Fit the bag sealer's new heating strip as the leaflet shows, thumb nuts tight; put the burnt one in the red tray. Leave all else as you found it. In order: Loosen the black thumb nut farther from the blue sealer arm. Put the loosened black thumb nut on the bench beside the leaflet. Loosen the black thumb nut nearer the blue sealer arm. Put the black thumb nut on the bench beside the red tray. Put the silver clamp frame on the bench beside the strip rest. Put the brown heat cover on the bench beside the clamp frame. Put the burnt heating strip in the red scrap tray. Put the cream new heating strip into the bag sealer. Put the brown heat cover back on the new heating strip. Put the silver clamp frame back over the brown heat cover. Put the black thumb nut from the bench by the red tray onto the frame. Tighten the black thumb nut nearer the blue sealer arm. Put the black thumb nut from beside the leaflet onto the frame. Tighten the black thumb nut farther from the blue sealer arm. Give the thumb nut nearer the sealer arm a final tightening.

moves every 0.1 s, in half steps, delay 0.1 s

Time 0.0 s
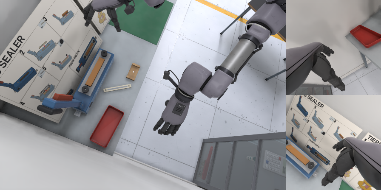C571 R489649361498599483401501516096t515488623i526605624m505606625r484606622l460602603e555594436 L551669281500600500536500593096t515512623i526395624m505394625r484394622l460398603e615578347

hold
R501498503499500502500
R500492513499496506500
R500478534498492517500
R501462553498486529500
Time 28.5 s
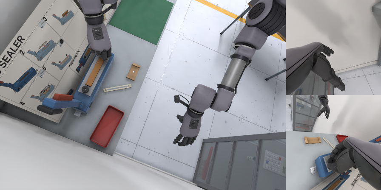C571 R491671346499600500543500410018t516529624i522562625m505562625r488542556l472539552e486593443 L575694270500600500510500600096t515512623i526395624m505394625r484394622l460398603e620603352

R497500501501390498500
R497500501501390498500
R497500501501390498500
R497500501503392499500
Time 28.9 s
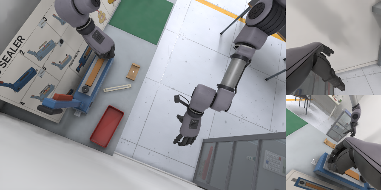C571 R491671346499600499593500464018t515529624i522562625m505562625r488543556l472540551e477592428 L575694270500600500510500600096t515512623i526395624m505394625r484394622l460398603e620603352

R498500499503390499500
R498500499503396499500 L500500500
R500496500503434499500
R501492498
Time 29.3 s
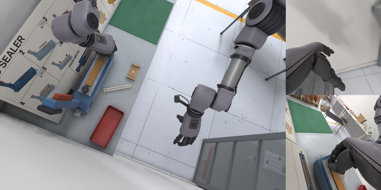C571 R490671346501600498594500535018t515529624i522562625m505562625r488543556l472540551e487604411 L575694270500600500510500600096t515512623i526395624m505394625r484394622l460398603e620603352

hold
R500496500502500501500t500513497i500495499m500491497l500501499
hold
hold
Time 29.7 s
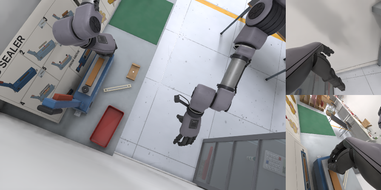C571 R490670346500600500592500540018t515529624i522562625m505562625r488543556l472540551e489606408 L575694270500600500510500600096t515512623i526395624m505394625r484394622l460398603e620603352

R500492500t501513496m500491496
R501484503
R504482518495504504500
R513486539492512507500
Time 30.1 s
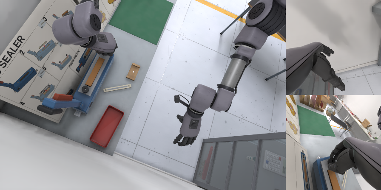C571 R491668346500600500592500540018t515529624i522561625m505562625r488543556l472541550e488605409 L575694270500600500510500600096t515512623i526395624m505394625r484394622l460398603e620603352

R525508568489520508500t501514496m500490496
R533534583491526504500t501517495i500495498
R530564575499526497500t502519494i500494498m500488495
R520582556510524490500t502520494i500493498
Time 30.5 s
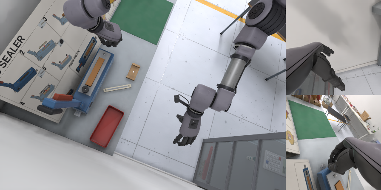C571 R496671360494600494596507526018t515529624i522561625m505562625r488543556l472541550e483598426 L575694270500600500510500600096t515512623i526395624m505394625r484394622l460398603e620603352

R511576526510516490500t501516495i500495498m500489495
R504560509506508494500t501513496i500496498m500491496
R501540503t500504499i500499500m500497499
R501528503t500499500i500500501m500501500
